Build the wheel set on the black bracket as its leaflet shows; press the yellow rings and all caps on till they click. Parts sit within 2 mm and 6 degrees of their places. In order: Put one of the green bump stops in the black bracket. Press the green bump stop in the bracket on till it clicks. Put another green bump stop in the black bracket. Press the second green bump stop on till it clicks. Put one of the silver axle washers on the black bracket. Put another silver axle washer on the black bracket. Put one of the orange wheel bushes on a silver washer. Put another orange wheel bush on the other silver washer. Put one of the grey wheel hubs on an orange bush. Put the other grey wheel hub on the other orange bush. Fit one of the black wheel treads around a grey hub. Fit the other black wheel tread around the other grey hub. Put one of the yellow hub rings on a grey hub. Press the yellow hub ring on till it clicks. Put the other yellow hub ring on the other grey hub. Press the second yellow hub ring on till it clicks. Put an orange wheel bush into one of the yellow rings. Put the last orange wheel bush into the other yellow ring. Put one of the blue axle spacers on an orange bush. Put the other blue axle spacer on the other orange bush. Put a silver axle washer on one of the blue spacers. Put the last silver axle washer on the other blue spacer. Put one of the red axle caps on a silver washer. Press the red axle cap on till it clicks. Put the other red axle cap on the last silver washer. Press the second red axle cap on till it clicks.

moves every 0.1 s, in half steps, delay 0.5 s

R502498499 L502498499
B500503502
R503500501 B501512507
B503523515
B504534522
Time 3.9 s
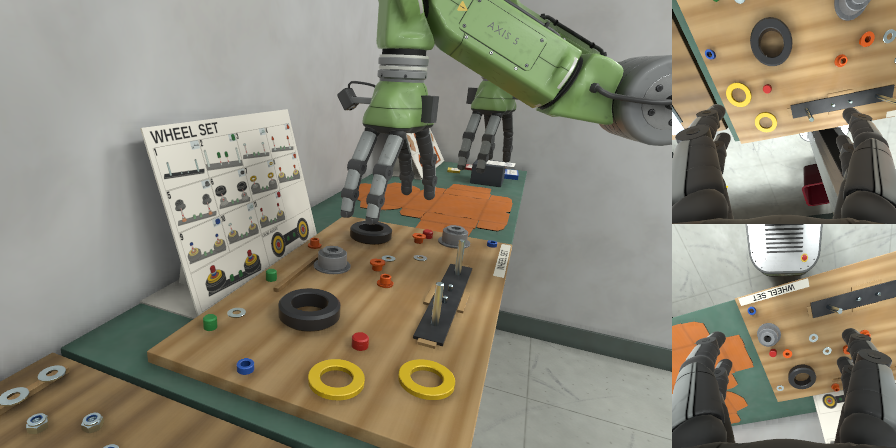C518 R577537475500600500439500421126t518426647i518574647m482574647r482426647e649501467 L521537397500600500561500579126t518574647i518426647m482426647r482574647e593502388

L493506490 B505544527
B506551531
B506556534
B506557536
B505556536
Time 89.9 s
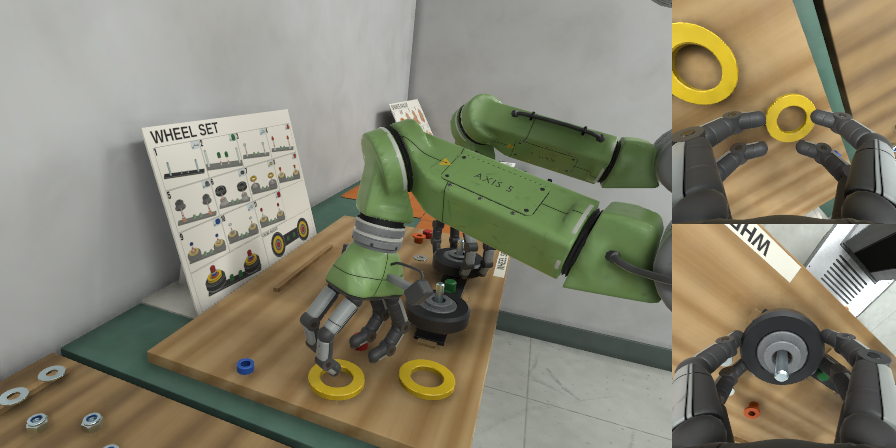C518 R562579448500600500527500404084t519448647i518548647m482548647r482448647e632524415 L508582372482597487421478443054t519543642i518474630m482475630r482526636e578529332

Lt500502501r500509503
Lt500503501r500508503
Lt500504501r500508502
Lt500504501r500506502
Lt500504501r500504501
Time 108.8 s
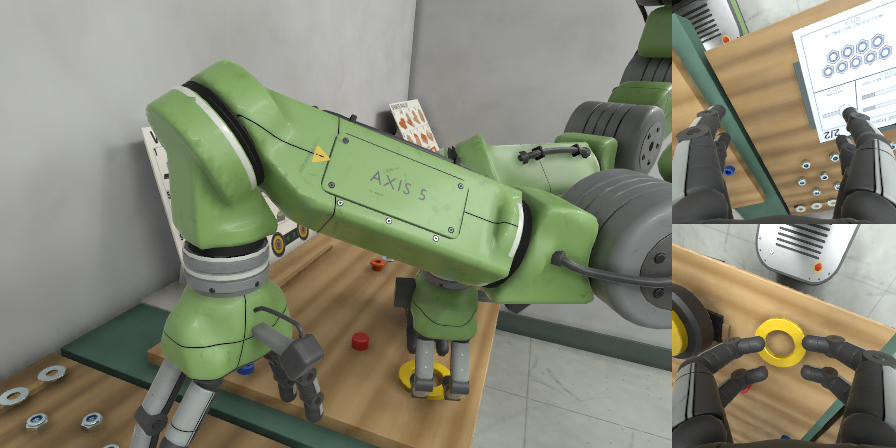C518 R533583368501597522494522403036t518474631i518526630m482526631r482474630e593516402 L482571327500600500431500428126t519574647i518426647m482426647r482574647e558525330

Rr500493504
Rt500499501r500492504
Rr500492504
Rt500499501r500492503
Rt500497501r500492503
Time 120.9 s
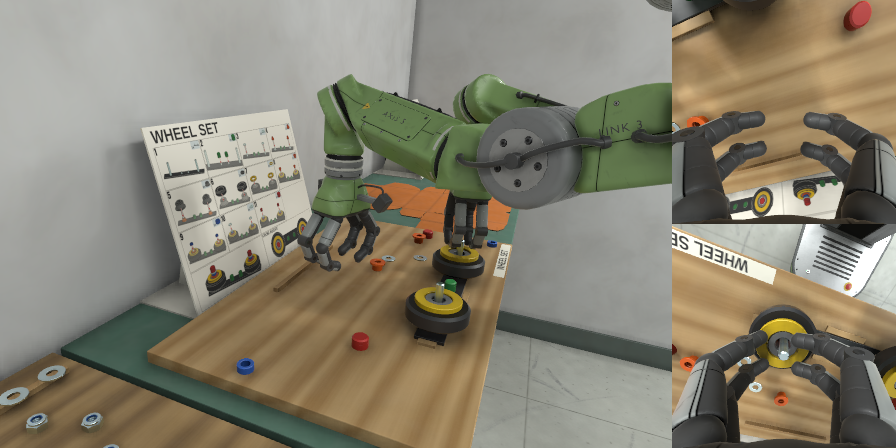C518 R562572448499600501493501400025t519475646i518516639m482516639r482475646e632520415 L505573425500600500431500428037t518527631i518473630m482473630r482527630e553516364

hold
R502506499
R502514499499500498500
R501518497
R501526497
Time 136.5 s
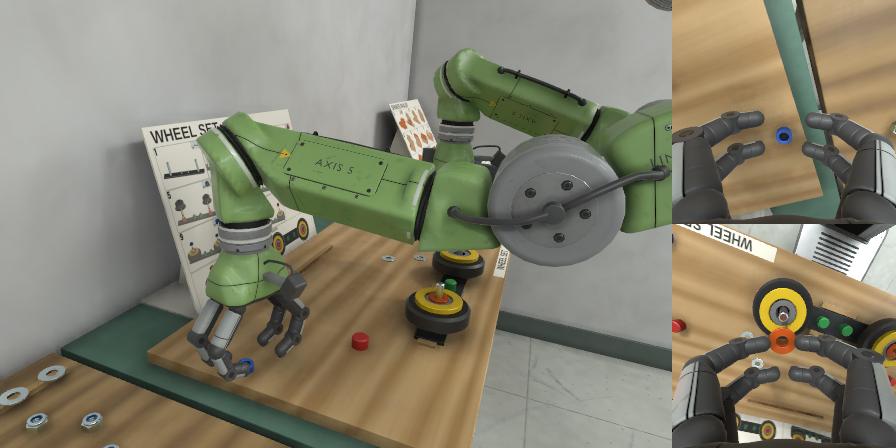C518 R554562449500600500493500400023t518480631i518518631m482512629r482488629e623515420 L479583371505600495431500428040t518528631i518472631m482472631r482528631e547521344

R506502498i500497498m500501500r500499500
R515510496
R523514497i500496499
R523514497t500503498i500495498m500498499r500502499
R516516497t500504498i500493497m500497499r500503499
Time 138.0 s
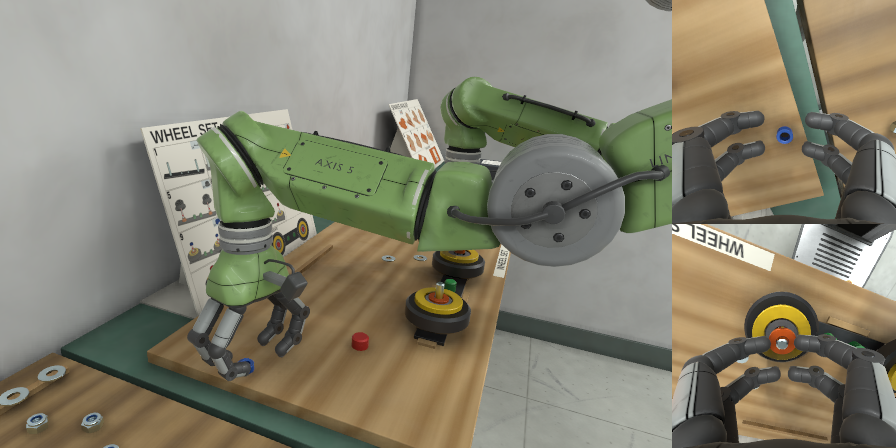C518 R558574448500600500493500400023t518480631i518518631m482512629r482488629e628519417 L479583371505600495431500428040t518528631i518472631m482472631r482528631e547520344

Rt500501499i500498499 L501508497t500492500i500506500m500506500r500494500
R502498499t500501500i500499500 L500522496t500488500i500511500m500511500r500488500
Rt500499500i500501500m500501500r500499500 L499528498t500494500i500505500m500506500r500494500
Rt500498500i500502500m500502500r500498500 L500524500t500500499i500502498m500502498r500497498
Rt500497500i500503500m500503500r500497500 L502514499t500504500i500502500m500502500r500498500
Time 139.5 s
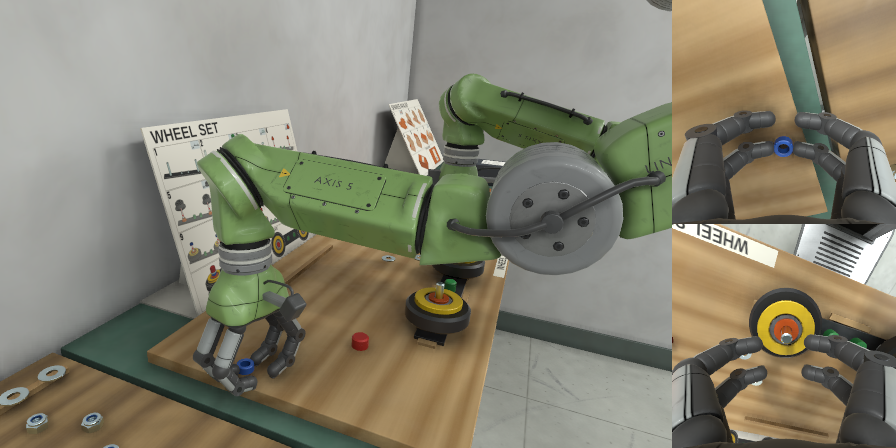C518 R555569452500600500493500400041t518471631i518528631m482528631r482472631e624518419 L479589370505600495431500428018t518518630i518484629m482483630r482517630e547522344

R531528563502500499500 L538466516t500501502i500494504m500501501r500500501
R567524550 L561466526
R592518537502500499500 L580468533m500501501
R604516529 L588470538
R605516527503500497500 L591474539m500502500r500498500
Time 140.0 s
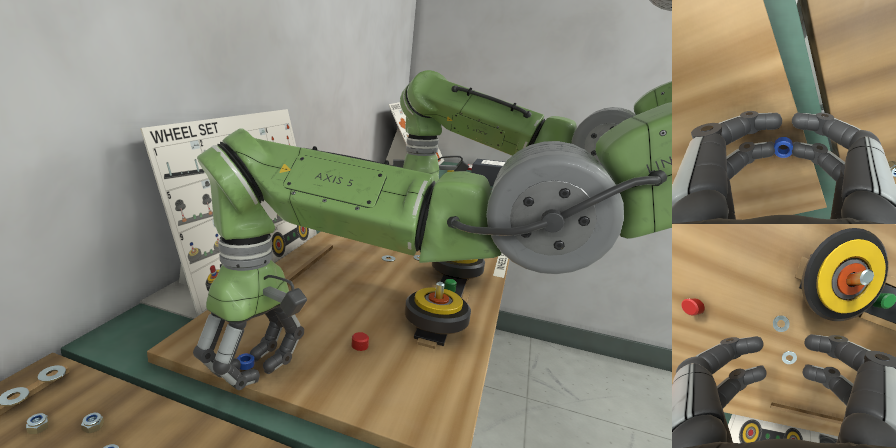C518 R544573472503600499494499400040t518472631i518529631m482528631r482472631e607520430 L480586371505600495431500428009t518515628i518490627m482483629r482516630e548522344

R602516526 L589476540
R602516526500500496500 L587476541m500503499
R600516525 L589474540r500497499
R596514522 L592474541m500503499
R581510517501500497500 L592474541
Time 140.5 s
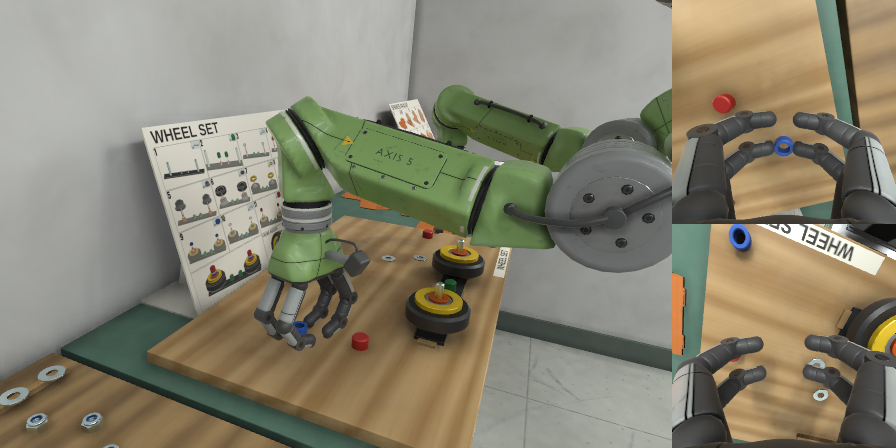C518 R568578483504600500494500400040t518472631i518529631m482528631r482472631e615523425 L500578380504600495431499428016t518516630i518484631m482483631r482518631e563520342

R558506514 L591476539r500496498
R501500497500500500500 L502498499500500500500m500503498
Lm500504498
Lr500496498
R506500498 L503498501
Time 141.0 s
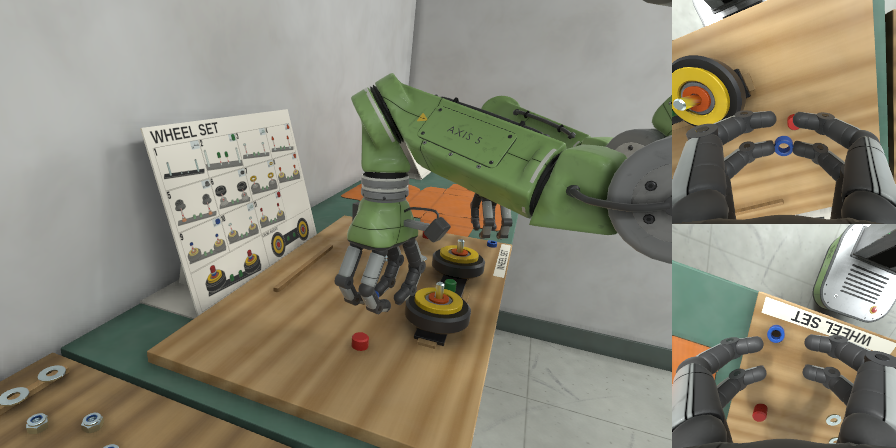C518 R591582489505600499494500400040t518472631i518529631m482528631r482472631e619525419 L521572390504600495430499428016t518516630i518484631m482483631r482517632e572517338

hold
hold
R501498497500500500500 Lm500504498
Lr500495498
R501500497
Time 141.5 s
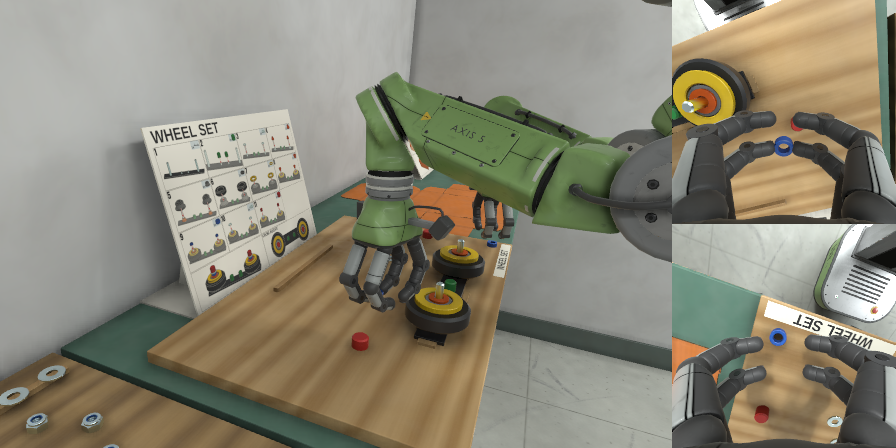C518 R590581489505600500494500400040t518472631i518529631m482528631r482472631e619525419 L521572390504600495430499428016t518516630i518484631m482483631r482517631e572517338

Lm500505498
Lr500495497
hold
hold
hold
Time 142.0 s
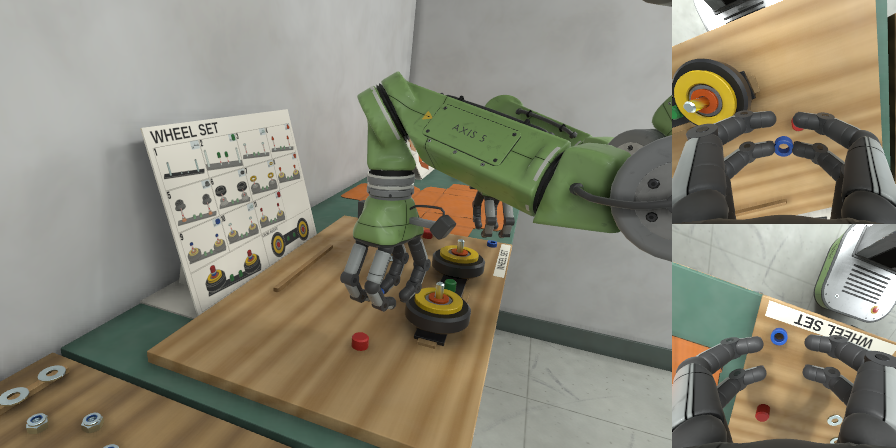C518 R590581489504600500494500400040t518472631i518529631m482528631r482472631e619525419 L521572390504600495430499428016t518516630i518484631m482483631r482517631e572517338

hold
R502498499 Lm500505497
Lr500495498
Lm500506497
hold
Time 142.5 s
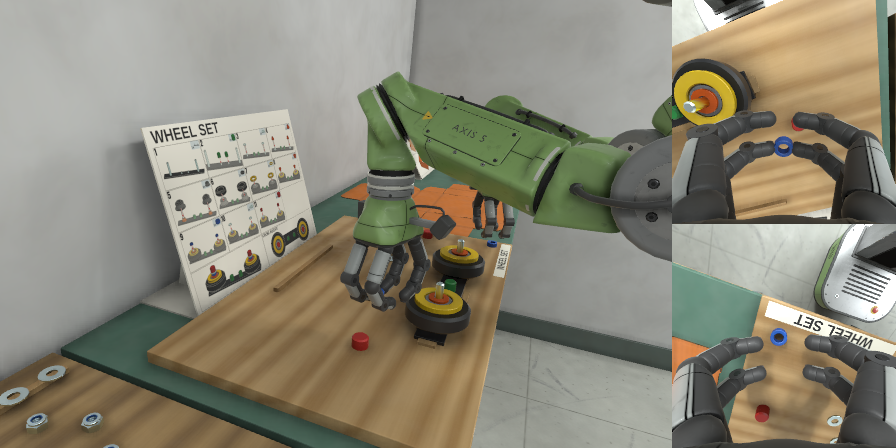C518 R590581489504600500494500400040t518472631i518529631m482528631r482472631e619525419 L521572390504600495430499428016t518516630i518484631m482483631r482516630e572517338

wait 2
Lm500506498
hold
R499500503 Lr500494498
R495500513
R491498524
R487498532
R486498532
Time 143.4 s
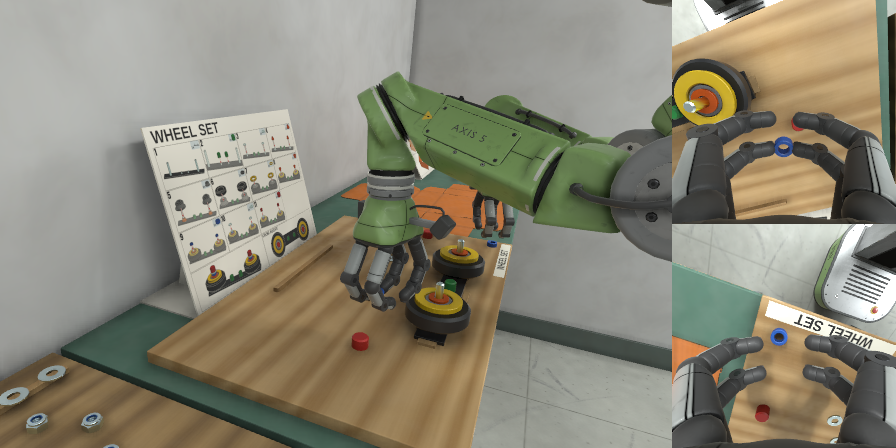C518 R590581489505600500494500400040t518472631i518529631m482528631r482472631e619525419 L521572390504600495430499428016t518516630i518484631m482483630r482517630e572517338

R487500530
R492498521
R497498508
R500498500
Lm500507498
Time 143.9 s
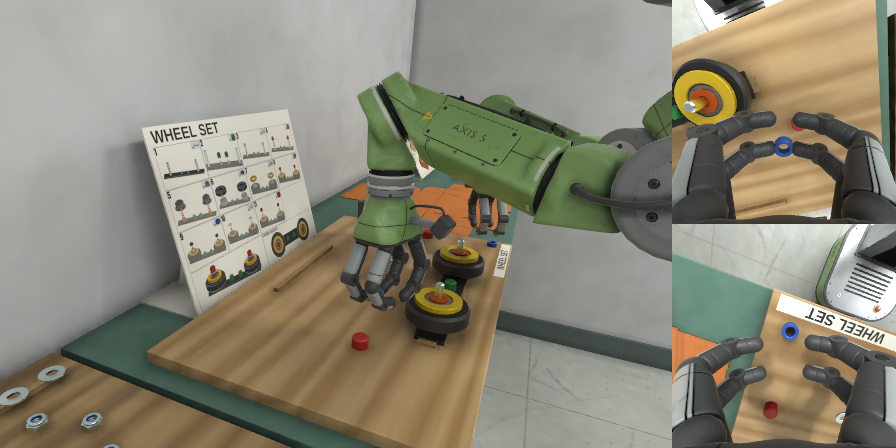C518 R588581494505600500494500400040t518472631i518529631m482528631r482472631e617525424 L521572390504600495430499428016t518516630i518484631m482483631r482517631e572517338

hold
hold
Lr500493497
Lm500506497
R502490499e500492500 L501490497e500492500
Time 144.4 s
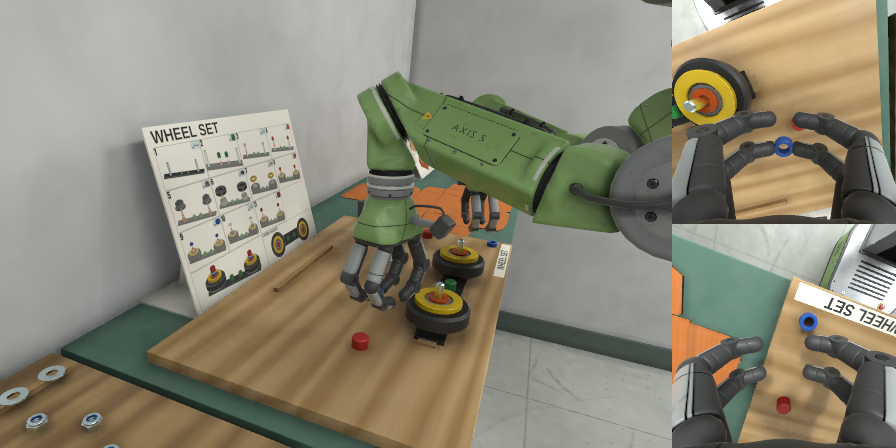C518 R586581499505600499494500400040t518472631i518529631m482528631r482472631e615525429 L521572390504600495430499428016t518516630i518484631m482483631r482517631e572517338

R501474497e500476500 L501476497e500476500
R501458497e500462500 L502460499m500506496e500462500
R501448497e500456500 L502448499e500454500
R502446499e500452500 L501444497e500450500
R502450499e500452500 L501450497e500452500
R501454497e500454500 L501456497e500456500
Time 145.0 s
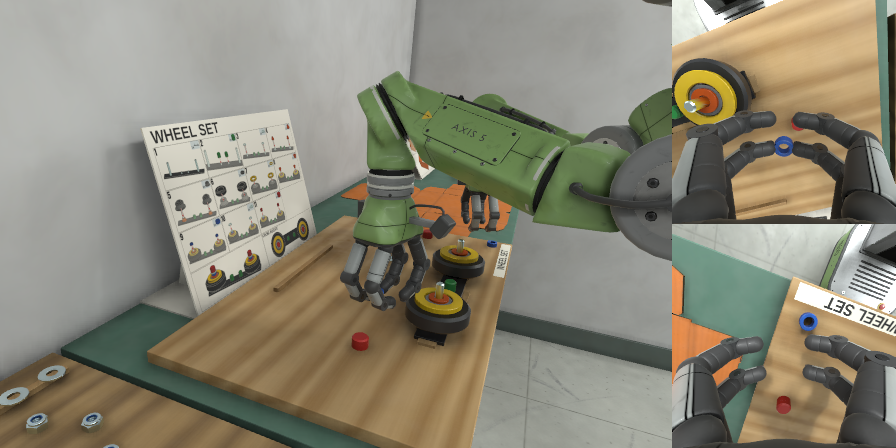C518 R586581499505600500494500400040t518472631i518529631m482528631r482472631e615525429 L521571390504600495430499428016t518516630i518484631m482484631r482517631e572516338

R501458497e500458500 L502458499r500492497e500458500
R501460497e500460500 L502460499e500458500
R502466499e500462500 L501468497e500462500
R502480499e500474500 L503482497e502476499
hold
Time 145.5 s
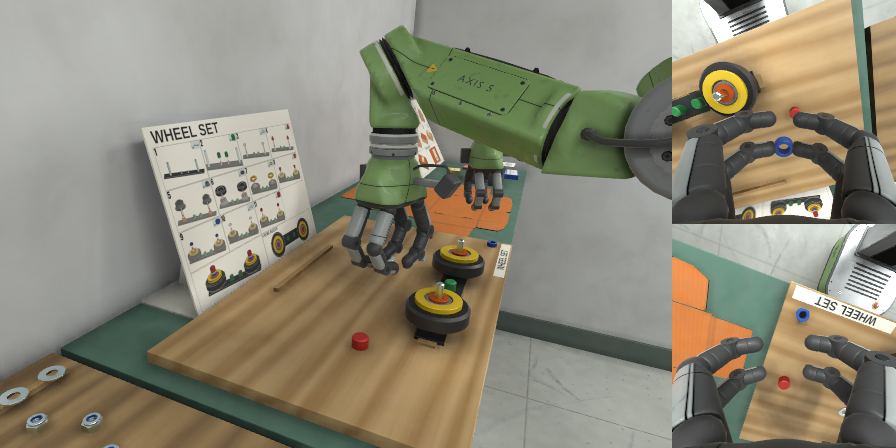C518 R586566499505600500494500400040t518472631i518529631m482528631r482472631e615510429 L521557390504600495430499428016t518516630i518484631m482484630r482517631e572502338

hold
Lm500507498r500493496
hold
hold
hold
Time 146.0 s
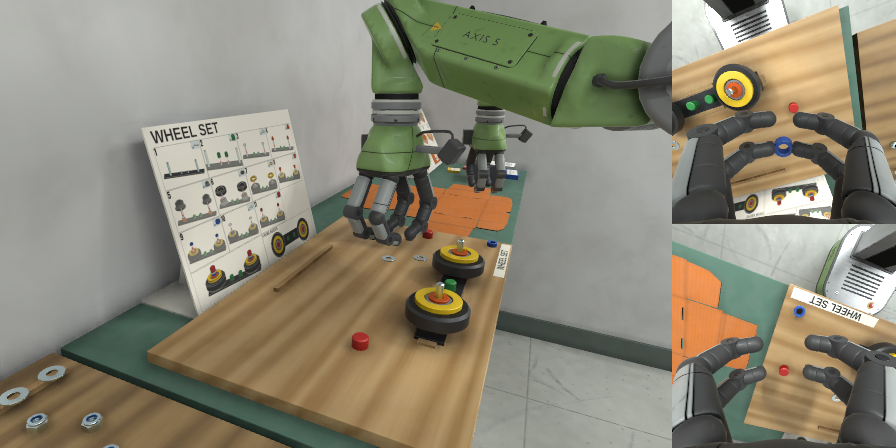C518 R586559499505600500494500400040t518472631i518529631m482528631r482472631e615503429 L521549390504600495430499428016t518516630i518484631m482483630r482516631e572494338

Lm500508497
R505500496 L502496499
R514510487 L507490501
R527524477 L518488505
R541544469499500498500 L538498512r500493497
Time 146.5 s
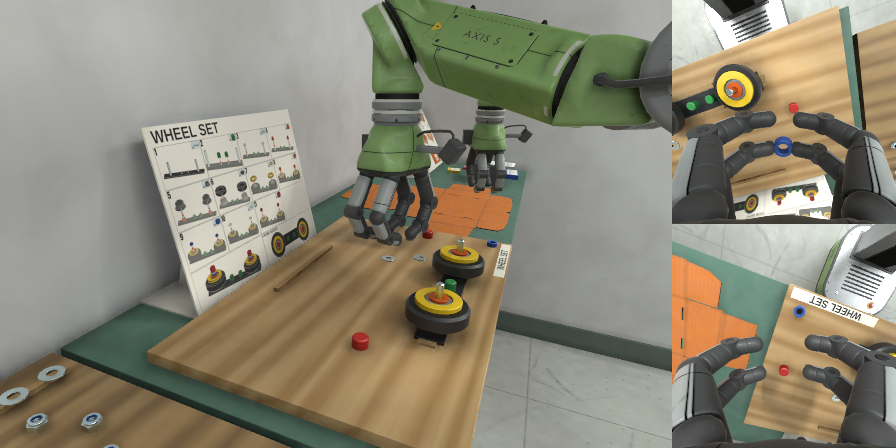C518 R586559499505600500494500400040t518472631i518529631m482528631r482472631e615503429 L521549390504600495430499428016t518516630i518484631m482483631r482516630e572494338

R548562464 L557514521m500508496
R541578469501502497500 L571532528
R527580477 L575546533501500497500
R515564489 L567554530
R505542496 L553558523
